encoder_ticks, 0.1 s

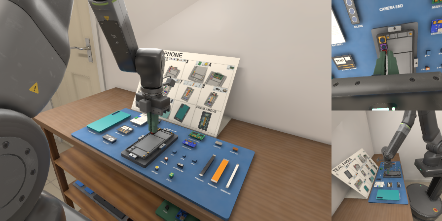R joints -18 47 96 0 36 27, 514 77 52, 0 0 -100, -16 -99 0, 4. Torso joints 487. Camera 44 -223 384, 80 43 -43, 48 -88 1
1847,2585,3145,2049,2461,2355,4,487

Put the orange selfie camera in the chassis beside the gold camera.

1864,2570,3179,2049,2444,2509,17,487
